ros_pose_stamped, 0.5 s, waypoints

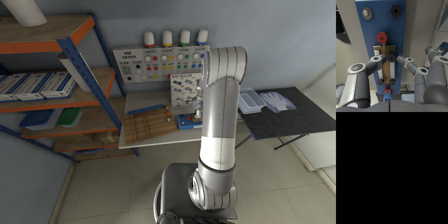R 578 -55 950, 0 0 -100, 100 5 0, 26, tips 0 -26 175, 30 94 176, 0 23 177, -30 97 175. Base. Camera 15 158 1683, 61 1 -79, 2 -100 0
pose: {position: {x: 0.5778, y: -0.0548, z: 0.9496}, orientation: {x: 0.690, y: 0.724, z: 0.000, w: 0.001}}
gripper: {position: 0.0258}
thumb: {thumb_x: 0.0000, thumb_y: -0.0258, thumb_z: 0.1745}
index: {index_x: 0.0303, index_y: 0.0945, index_z: 0.1762}
middle: {middle_x: 0.0000, middle_y: 0.0233, middle_z: 0.1772}
ring: {ring_x: -0.0303, ring_y: 0.0970, ring_z: 0.1750}
base: {forward: 0.0000, left: 0.0000, turn_left: 0.000}

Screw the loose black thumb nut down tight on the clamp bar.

pose: {position: {x: 0.5782, y: -0.0548, z: 0.9519}, orientation: {x: 0.214, y: 0.977, z: 0.000, w: 0.002}}
gripper: {position: 0.0298}
thumb: {thumb_x: 0.0000, thumb_y: -0.0273, thumb_z: 0.1755}
index: {index_x: 0.0303, index_y: 0.1224, index_z: 0.1592}
middle: {middle_x: 0.0000, middle_y: 0.0254, middle_z: 0.1782}
ring: {ring_x: -0.0303, ring_y: 0.1231, ring_z: 0.1582}
